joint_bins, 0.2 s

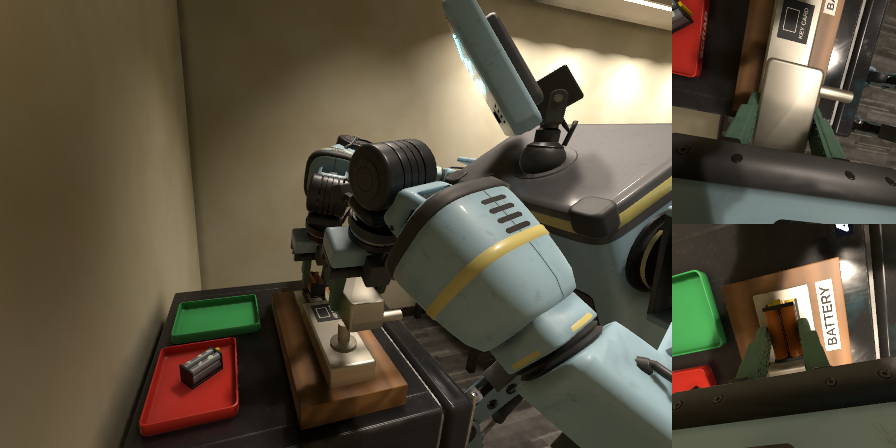R joints 141 24 -106 98 -83 98 158, 519 -158 107, 2 -34 -94, -100 -4 -1, 31. L joints 111 27 -55 101 -89 99 -17, 511 67 180, 2 -38 -92, -100 -3 0, 49. Torso joints 310. Base. Camera 659 459 413, -27 -92 -28, -96 27 4

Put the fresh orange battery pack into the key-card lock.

127 128 128 128 127 127 129 0 128 128 128 128 128 128 128 92 128 128 128 128
